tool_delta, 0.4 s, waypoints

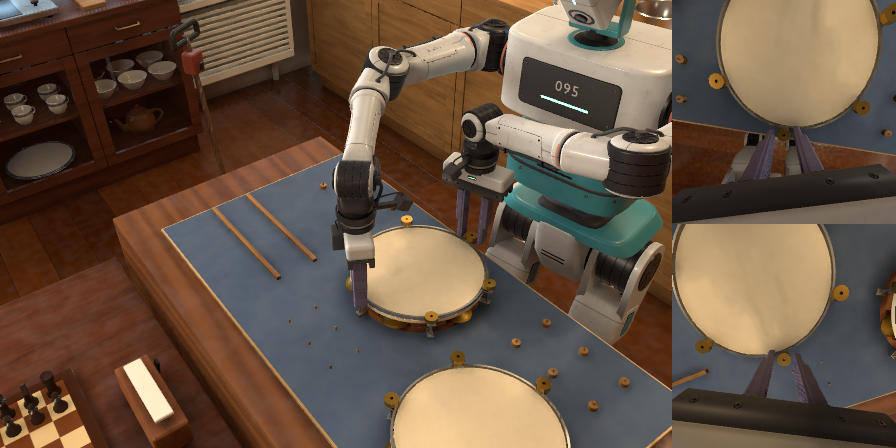R 1 879 895, 0 100 0, 8 0 -100, 34. L 236 878 1055, 0 100 0, -80 0 60, 34. Base. Camera 953, -3 62 78, 100 5 0

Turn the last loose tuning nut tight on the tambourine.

R500500500500500405500 L500500500500500405500 B500500500
